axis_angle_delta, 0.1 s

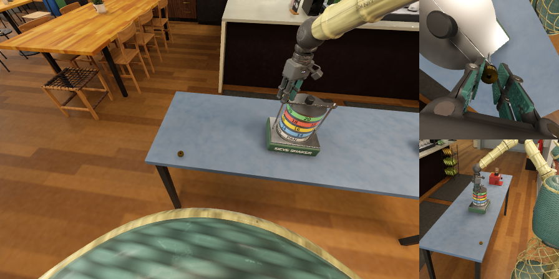R 771 -167 270, 0 1 -100, -58 81 0, 25. Base. Camera 125 17 702, 62 13 -77, 21 -98 0

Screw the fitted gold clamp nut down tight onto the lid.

position: 0.1 0.0 0.0; rotation: 0.04 -0.17 0.99 0.2; gripper: 0.0
base: 0.0 0.0 0.0
